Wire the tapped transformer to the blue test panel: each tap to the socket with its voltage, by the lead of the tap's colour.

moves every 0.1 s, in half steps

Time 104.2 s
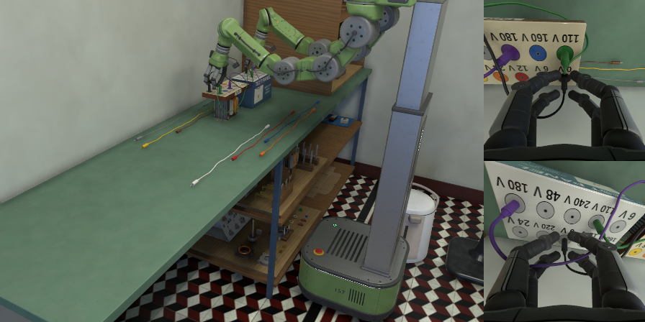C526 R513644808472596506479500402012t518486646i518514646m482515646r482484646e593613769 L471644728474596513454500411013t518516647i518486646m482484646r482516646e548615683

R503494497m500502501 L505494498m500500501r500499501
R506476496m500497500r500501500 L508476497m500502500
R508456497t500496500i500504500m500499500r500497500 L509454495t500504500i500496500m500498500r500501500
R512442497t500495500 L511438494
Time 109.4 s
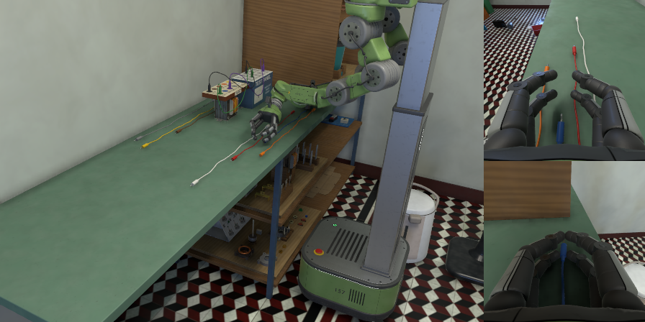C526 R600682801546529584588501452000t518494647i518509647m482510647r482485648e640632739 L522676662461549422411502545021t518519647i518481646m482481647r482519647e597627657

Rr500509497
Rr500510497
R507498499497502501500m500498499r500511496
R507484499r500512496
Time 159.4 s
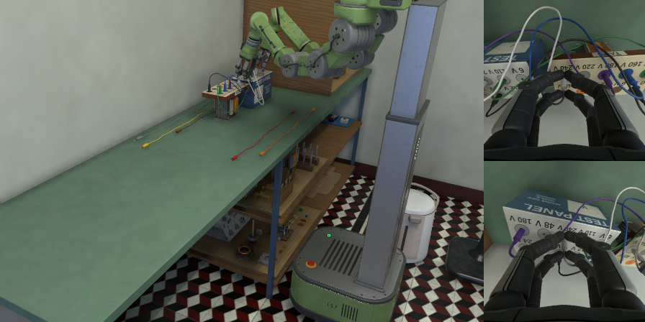C526 R525641802471596506479500402000t518494647i518508647m482508648r482491648e595618753 L504641759475596516446500416000t519506647i518493648m482490647r482507647e556610688

Rt500506499i500494499m500493499r500507499 Lt500494500i500507500r500494500
Ri500492499m500496499r500503499 Lm500506499r500493499
Rt500514493i500480490m500479489r500520490 Lt500496498i500505497m500503498r500496498
Rt500528482i500461473m500460472r500539473 Lt500484492i500523488m500521490r500480490
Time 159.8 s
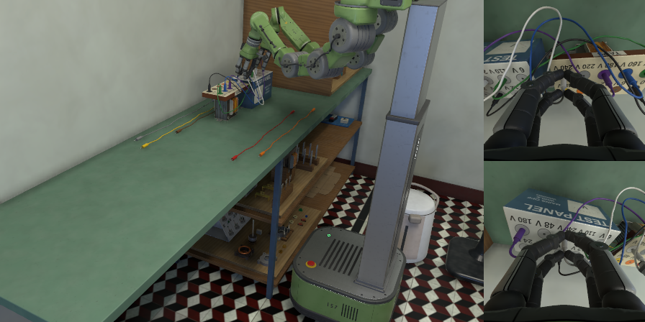C526 R526641802471596506479500402000t518496648i518507648m482506648r482493648e595618753 L504641759475596516446500416000t519505648i518493649m482490648r482507648e556610688

Rt500540467i500448449m500447449r500553450 Lt500470480i500542470m500540473r500461472
R499500497t500542463i500446442m500447443r500553444 L501500498t500459467i500554448m500553452r500448450
Rm500447443 L501502498t500457462i500556440m500555444r500445442
R498502499t500540465r500553444 L500504500m500555445
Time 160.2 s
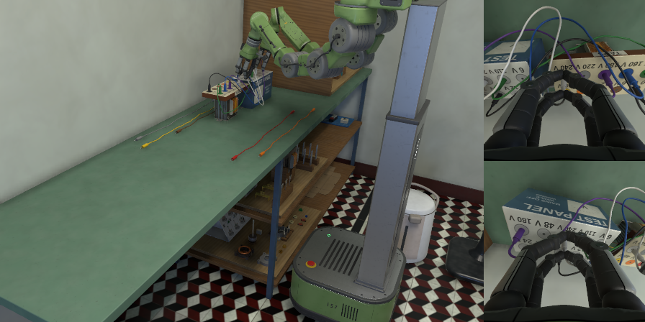C526 R525641802471596506479500402000t518498646i518507648m482505647r482494647e594618753 L504641760475596516446500416000t519502647i518493648m482494646r482504646e556610688

R498506499 L501506498t500460465i500555443m500551450r500449448
R501512498 L501512498i500556442m500551449r500449447
R501516498 L501518498t500460464i500556440m500552447r500448445
R501522498 L501522498t500460465
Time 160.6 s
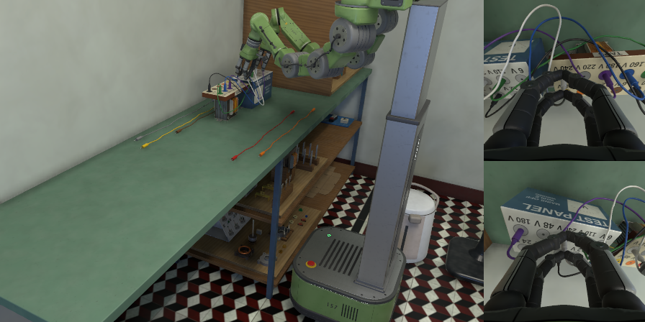C526 R525642802471595507479500402000t518498646i518507648m482505647r482494647e595618753 L504642760474595516446500416000t519501646i518493648m482494646r482504646e556611688

R500524500 L501524498
R500524500m500447444r500553445 L501526498
R500530500 L501530498
R500534500 L501536498
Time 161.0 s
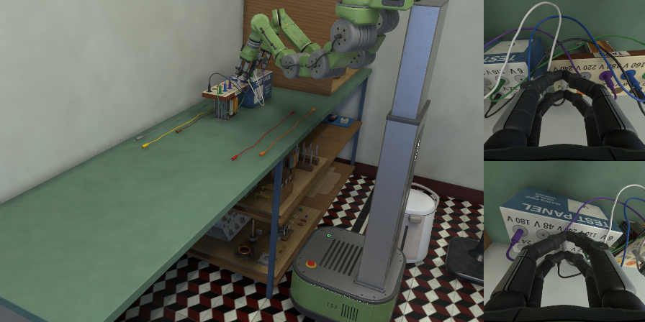C526 R525643802469595507479501402000t518498646i518507648m482504647r482494647e595619753 L504643760473595518446500416000t519501646i518493648m482494646r482504646e556611687

R500538500 L501538498
hold
hold
hold
Rm500447445 L502538501
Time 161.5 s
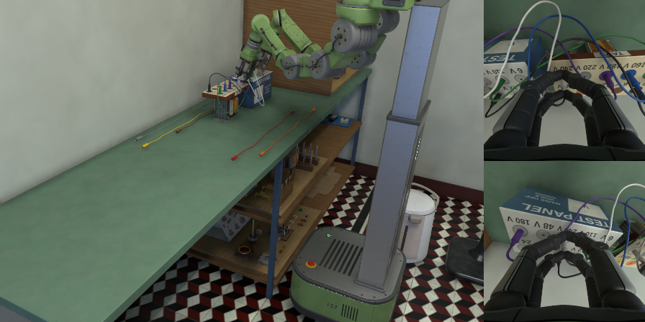C526 R525643802468595508479501402000t518498646i518507648m482504646r482494646e595620752 L504643760472594518446500416000t519501646i518493648m482494646r482504646e557612687

hold
hold
R497526501 L501528498
R497516501 L501518498
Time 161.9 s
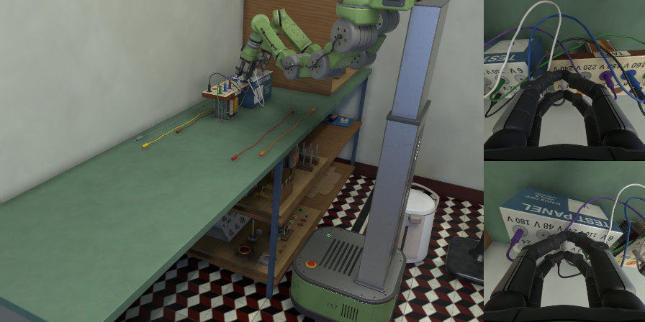C526 R525643802469595508479501402000t518498646i518507648m482504646r482494647e595620753 L504643760473594518446500416000t519501646i518493648m482494646r482504646e557612687

R498510499 L500512500
R498504499i500446444m500448446r500553447 L503506499i500556442m500552449r500449447
Rt500529477i500455461m500457463r500544463 L503504499t499470477i500547460m500543465r500458464
R501504498t500507494i500482488m500484489r500517489 Lt499493493i500520486m500517489r500485489
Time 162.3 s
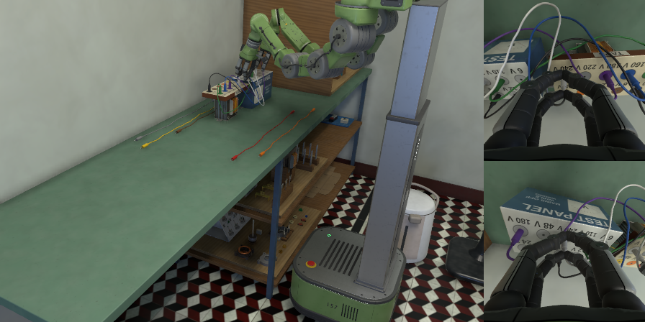C526 R525642802471595507479500402000t518498646i518507648m482505647r482494647e595619753 L504643760474595516446500416000t519501646i518493648m482494646r482504646e556611688

Rt500489500i500506498m500508499r500494499 L503506497t500512500i500495498m500494500r500508500
Rt500488501i500509499m500511500r500490500 Lt500512501i500491499m500490501r500512501
Rm500512500r500490500 Lt500510501m500488501r500513501
Rm500511501 Lm500491501r500511501
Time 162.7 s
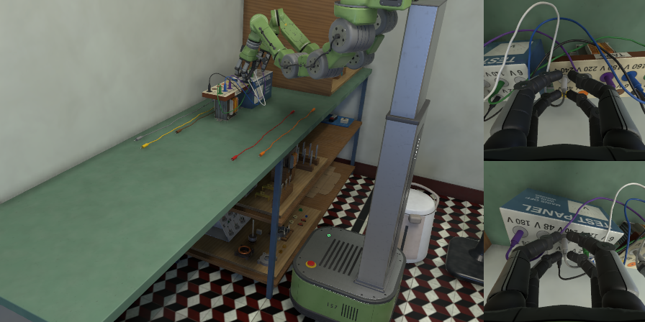C526 R525643802471596506479500402010t518487646i518512646m482513646r482487646e595619753 L504644760475596516446500416010t518514647i518488646m482487646r482513646e556611688

Rm500503500r500497500 Lm500497500r500503500
Rm500499501r500501500
Lr500498500
R501498498 Lm500501501r500498500
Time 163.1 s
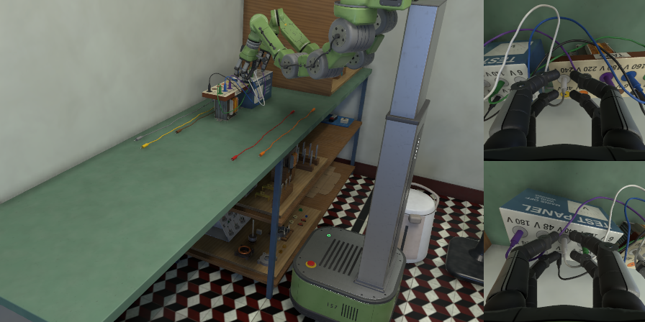C526 R525643802472596506479500402014t518485647i518515646m482516647r482484646e595619753 L504644760475596516446500416014t518516646i518485647m482484646r482517646e556611687

hold
Lm500501500
hold
R502498496
R504486495 L504484495
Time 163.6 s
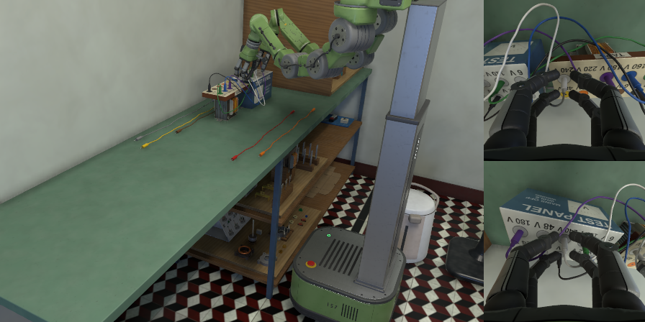C526 R525643802472596506479500402014t518485647i518515646m482516647r482485646e595618753 L504644760475596516446500416014t518516646i518485647m482485646r482515646e556611688

R506466496t500499500 L507460494i500499500m500499500r500501500
R509450495t500496500i500504500m500503500r500496500 L509440491t500503500i500496500m500496500r500504500
R513440495 L512430488
R516438494m500503500 L513432480496502500500t500503500
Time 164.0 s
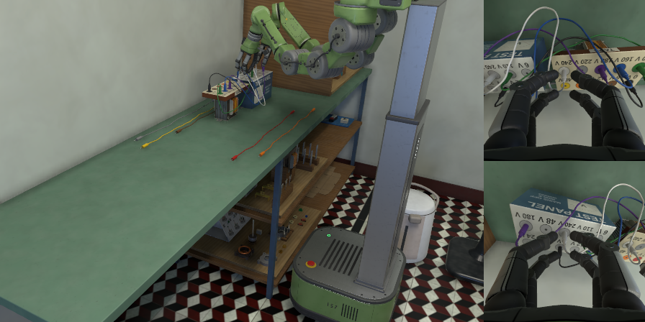C526 R527634802471596506479500402019t518482647i518517646m482517647r482483646e594614753 L505633759475596516446500416019t518518646i518482647m482483646r482518646e556607688

R518438495502498496500e499452502 L511440465490506502500e498478505
R522450495507494490500 L505464439480510506500
R527468494512490483500 L498486411467516511500
R534490493518484475500 L494510390457522514500
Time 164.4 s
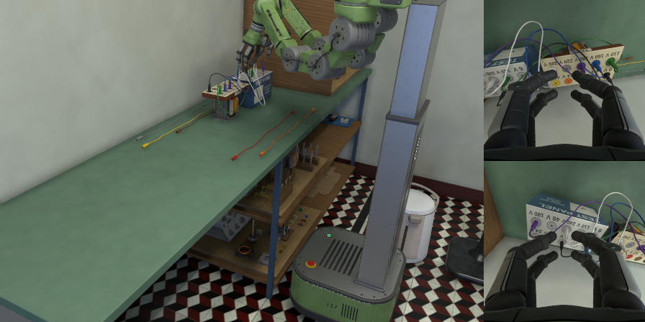C526 R531625801477597509482505402022t518481647i518519646m482519647r482481646e595605752 L506625747471596505440486421022t518519647i518481647m482481646r482519647e558604686

R538500493521480468500 L491516378452526514500
R541510492523478464500 L491522373448526514500
R543514493524478465500 L491522371447526516500
R543516493524478465500 L491522373447526516500
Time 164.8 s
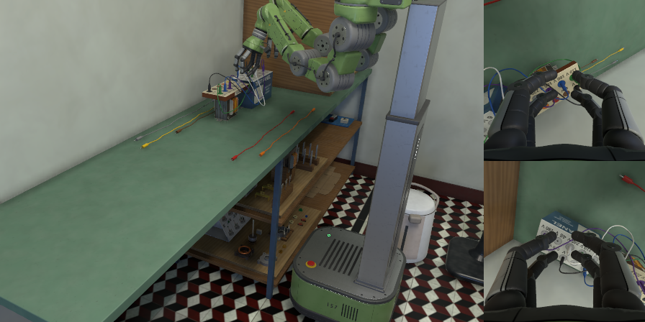C526 R540626801498597523501523403022t518481647i518519646m482519647r482481646e596601746 L504628722460589480431456443022t518519647i518481647m482481646r482519647e564606674

R542516494525478463500 L491524373448526514500
R540514494525476463500 L490526375449524512500
R539516491525476463500 L490528375449524510500
R539518491525478463500 L487534376453524503500
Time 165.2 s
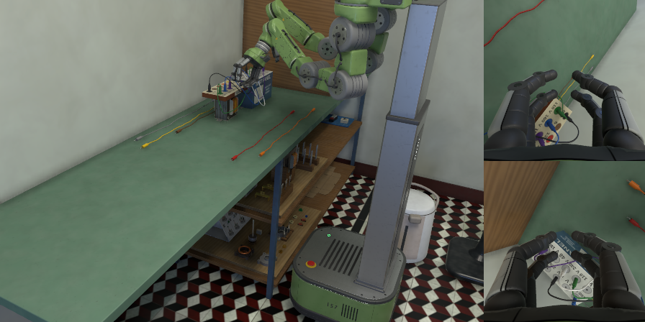C526 R549630800517590541525536410022t518481647i518519646m482519647r482481646e599604738 L501633696446575460428435475022t518519647i518481647m482481646r482519647e572614659

R540518489525478463500 L485544375456524491500
R536524483523478462500 L483552376460522482500
R534534473521478461500 L482556378460520476500
R527546459518478460500e524542460 L481558380462520472500
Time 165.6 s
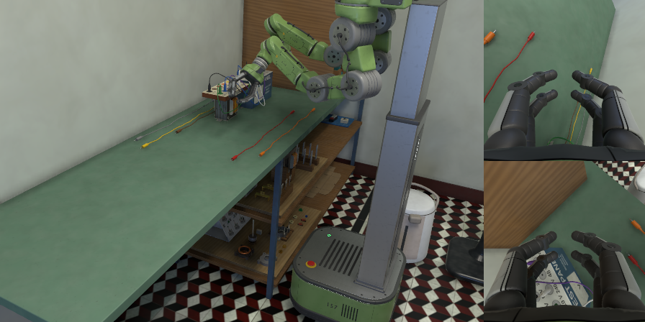C526 R557634798531575559549541423022t518481647i518519646m482519647r482481646e604610730 L497643671446567449420441506022t518519647i518481647m482481646r482519647e578621645

R519560443516480459500 L481560380462520472500
R512572429514480458500 L483560381464520473500
R511576422512480457500 L482560383464518473500
R512580418511480457500 L482562383462518472500
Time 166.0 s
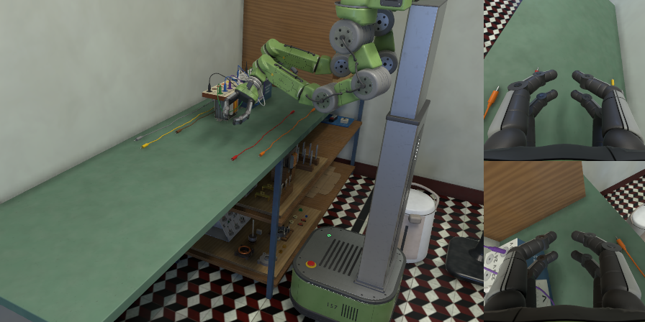C526 R560648784541557571571530436022t518481647i518519646m482519647r482481646e609617721 L493655646452563439412463531022t518519647i518481647m482481646r482519647e582627635

R511580417511480457500 L481562384462520472500
R510582419511482457500 L482560387466520474500e522516475
R510578423510482458500 L484560392467518476500e520514480
R511570431508484466500 L488554405473514482500
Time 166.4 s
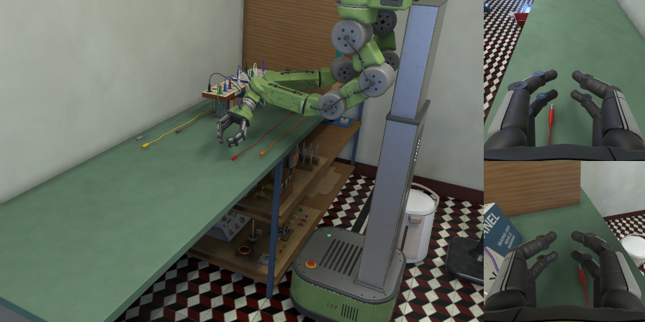C526 R561664768545537581585510449022t518481647i518519646m482519647r482481646e608622715 L489667623455556430413490549022t518519647i518481647m482481646r482519647e586630630

R512564438504488476500 L492546420483510488500
R508542458502494486500 L495528447492506494500
R504520480501498494500 L500512476
hold
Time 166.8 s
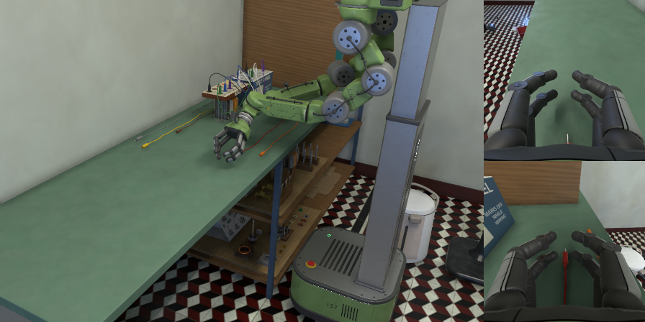C526 R563673759544529585589500454022t518481647i518519646m482519647r482481646e606624711 L487674611455553428415500553022t518519647i518481647m482481646r482519647e588633629

hold
hold
hold
hold
R504500502 L501498503
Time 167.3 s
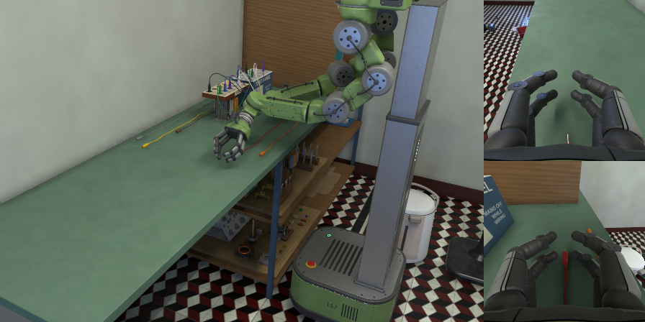C526 R563673759544529585589500454022t518481647i518519646m482519647r482481646e606624712 L488674611455552428415500553022t518519647i518481647m482481646r482519647e588633629

hold
hold
hold
R506522507
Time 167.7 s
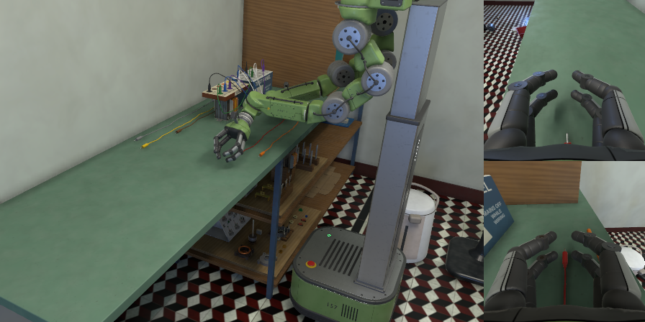C526 R563673759544529585589500454022t518481647i518519646m482519647r482481646e606624712 L487674611455552428415500553022t518519647i518481647m482481646r482519647e588633629

R508542512 L503498499
R509546510500502500500
R505532504
R504516502
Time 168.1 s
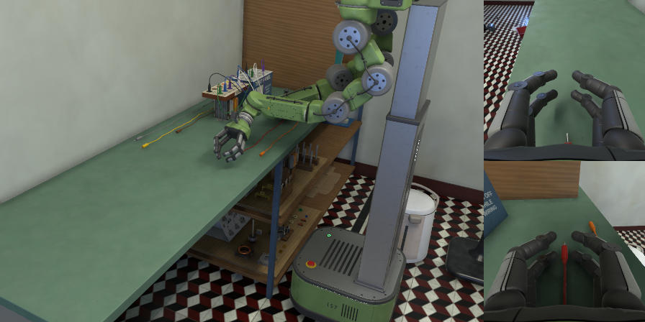C526 R564682761545529584588500453022t518481647i518519646m482519647r482481646e605629712 L487674611455552428415500553022t518519647i518481647m482481646r482519647e588633629

R502504501
hold
Rt500503500i500498500m500496500r500502501
Rt500506500i500495501m500494500r500504501
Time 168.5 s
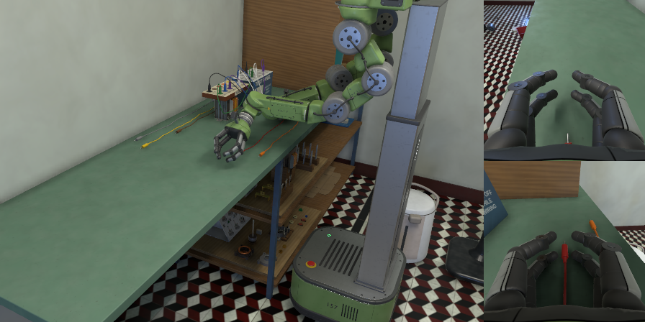C526 R564682761545529585588500453021t518482647i518519646m482519647r482481646e604629712 L488674611455552428415500553022t518519647i518481647m482481646r482519647e588633629

Ri500495500r500504500
Rt500506500i500495500m500493499r500506500
Rt500506500i500494500m500492499r500507500
R504504502t500505500i500494500m500492499r500506500
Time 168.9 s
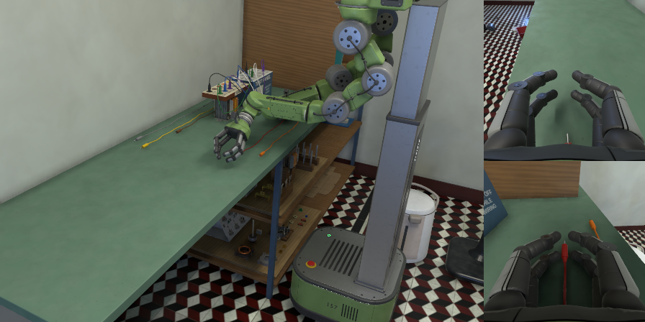C526 R564682761545529584588500453008t518489647i518513647m482518648r482486647e604629712 L487674611455552428415500553022t518519647i518481647m482481646r482519647e588633629

Rt500506500i500495500m500492499r500506500
Rt500505499i500494499m500491498r500507499
Rt500498500i500500499m500492498r500502499
Ri500501500m500491498r500501499
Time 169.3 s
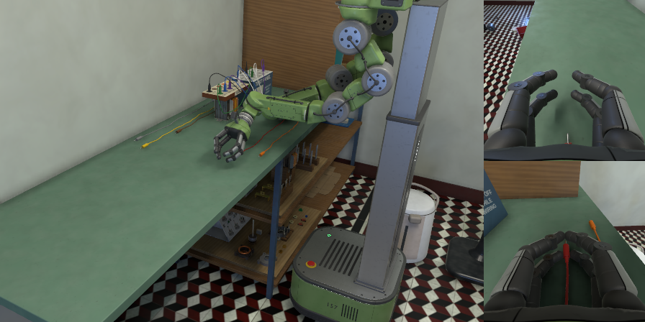C526 R564682761545529584588500453000t518494647i518508647m482516648r482490647e604629712 L488674611455552428415499553022t518519647i518481647m482481646r482519647e588633629

Rm500490497
Rm500489497r500501499
R501502503m500488496
R501490503498500504500m500487496
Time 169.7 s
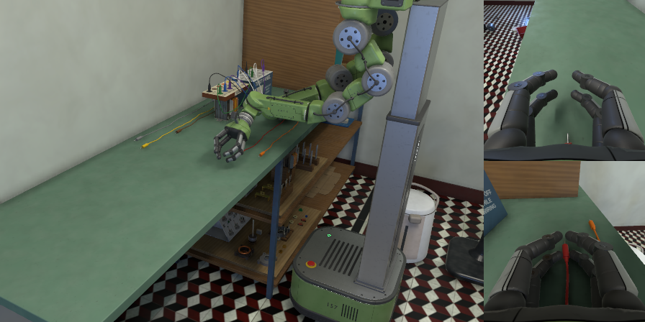C526 R564682761545529584588500453003t518490647i518509647m482514648r482489647e604629712 L488674611455552428415499553022t518519647i518481647m482481646r482519647e588633629

R502476501498502505500m500487495r500502499
R502468496497506512500
R502470495495512517500r500506498
R501474494493516521500m500491496r500508498
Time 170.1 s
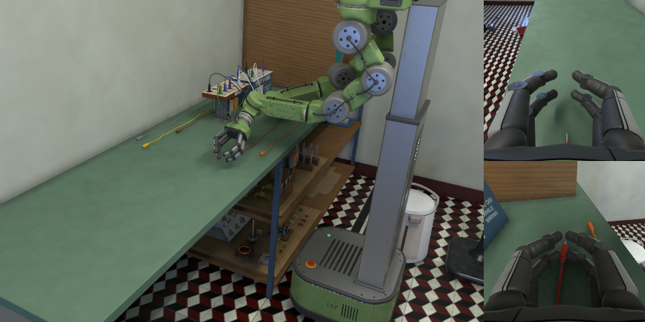C526 R564677760546535582586505449003t518490647i518509647m482509647r482486648e606626713 L487674611455552428415500553022t518519647i518481647m482481646r482519647e588633629

R501476492491518525500r500509497 L505498504
R500478491490520526500 L515494526494498504500
R500480491490520526500r500510497 L524490550486496507500
R499478493490520526500r500511496 L529490563483494508500
